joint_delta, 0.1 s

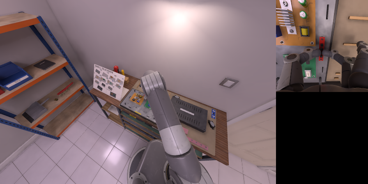R joints -51 60 -23 81 16 50 6, 588 379 899, 4 1 -100, 100 -2 4, 2, tips 0 -15 158, 30 113 166, 0 11 160, -30 113 166. Torso joints 881. Base. Head 28 52. Camera 6 192 1743, 54 29 -79, 47 -88 0

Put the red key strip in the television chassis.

R500500500500500499500506t500496500i500499500m500504500r500500500 B500500500 E499500
